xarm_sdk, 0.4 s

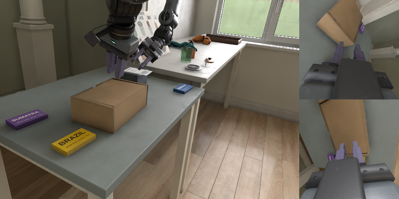R 66 -39 170, -30 25 -92, 95 4 -30, 21. L -10 204 136, -4 -90 -43, -71 -28 65, 30. Base. Camera 453 -542 357, -43 81 -39, 87 50 8
right.set_servo_cartesian([65.8, -39.0, 170.2, -162.1, -14.3, 87.7])
right.set_gripper_position(192)
left.set_servo_cartesian([-9.9, 204.3, 136.3, 123.7, -38.6, -25.4])
left.set_gripper_position(275)
base.move(0.0, 0.0, 0.0)

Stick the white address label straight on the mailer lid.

right.set_servo_cartesian([35.1, -70.4, 171.3, -178.5, -1.4, 95.3])
right.set_gripper_position(0)
left.set_servo_cartesian([18.8, 287.3, 132.5, 116.2, -26.3, -43.5])
left.set_gripper_position(346)
base.move(0.0, 0.1, 0.0)
